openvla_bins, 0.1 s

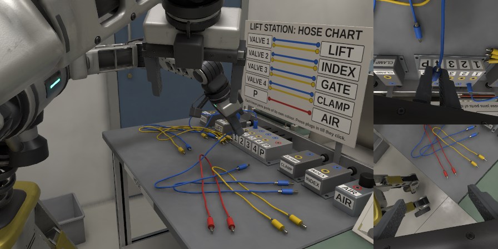R 12 -50 483, 4 63 77, 99 10 -13, 100. L 142 14 939, 44 72 53, -31 -43 85, 12. Base. Camera 431, 0 -94 -33

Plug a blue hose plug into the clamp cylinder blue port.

128 128 128 128 128 128 232 136 128 126 145 159 141 0 128 128 128
